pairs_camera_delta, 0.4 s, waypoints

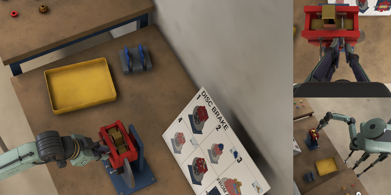R -142 180 1571, 52 18 83, 44 78 -45, 11. Base. Camera 1722, 2 -51 -86

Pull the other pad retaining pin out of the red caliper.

position x=-15 y=+6 z=-3 rotation rx=+0.0 ry=+0.1 rz=+0.1 grip=-11 | base forward=+0 left=+0 turn_left=+0.0
